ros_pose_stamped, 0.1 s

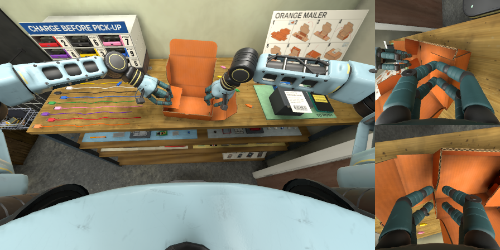R 477 -121 917, 25 18 -95, 8 98 20, 15, tips 19 -15 131, 19 16 131, -19 16 131, -19 -16 131. L 472 72 931, -6 -70 -71, 7 71 -70, 0, tips 18 4 128, 19 -5 131, -19 -5 131, -19 4 129. Base. Camera 115 0 1353, 48 -1 -88, -2 -100 0
right_pose: {position: {x: 0.4770, y: -0.1214, z: 0.9168}, orientation: {x: 0.055, y: 0.986, z: 0.096, w: 0.123}}
right_gripper: {position: 0.0152}
right_thumb: {thumb_x: 0.0185, thumb_y: -0.0151, thumb_z: 0.1314}
right_index: {index_x: 0.0186, index_y: 0.0163, index_z: 0.1311}
right_middle: {middle_x: -0.0186, middle_y: 0.0165, middle_z: 0.1311}
right_ring: {ring_x: -0.0186, ring_y: -0.0164, ring_z: 0.1312}
left_pose: {position: {x: 0.4724, y: 0.0717, z: 0.9313}, orientation: {x: -0.043, y: -0.924, z: 0.379, w: 0.014}}
left_gripper: {position: 0.0000}
left_thumb: {thumb_x: 0.0184, thumb_y: 0.0037, thumb_z: 0.1275}
left_index: {index_x: 0.0186, index_y: -0.0052, index_z: 0.1310}
left_middle: {middle_x: -0.0186, middle_y: -0.0054, middle_z: 0.1312}
left_ring: {ring_x: -0.0186, ring_y: 0.0038, ring_z: 0.1288}
base: {forward: 0.0000, left: 0.0000, turn_left: 0.000}

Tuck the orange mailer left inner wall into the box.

right_pose: {position: {x: 0.4779, y: -0.1227, z: 0.8974}, orientation: {x: 0.056, y: 0.986, z: 0.099, w: 0.121}}
right_gripper: {position: 0.0059}
right_thumb: {thumb_x: 0.0185, thumb_y: -0.0091, thumb_z: 0.1314}
right_index: {index_x: 0.0186, index_y: 0.0113, index_z: 0.1311}
right_middle: {middle_x: -0.0186, middle_y: 0.0115, middle_z: 0.1311}
right_ring: {ring_x: -0.0186, ring_y: -0.0114, ring_z: 0.1312}
left_pose: {position: {x: 0.4714, y: 0.0677, z: 0.9215}, orientation: {x: -0.043, y: -0.922, z: 0.384, w: 0.016}}
left_thumb: {thumb_x: 0.0184, thumb_y: -0.0104, thumb_z: 0.1204}
left_index: {index_x: 0.0186, index_y: 0.0264, index_z: 0.1085}
left_middle: {middle_x: -0.0186, middle_y: 0.0272, middle_z: 0.1088}
left_ring: {ring_x: -0.0186, ring_y: -0.0224, ring_z: 0.1110}
base: {forward: 0.0000, left: -0.0002, turn_left: 0.000}
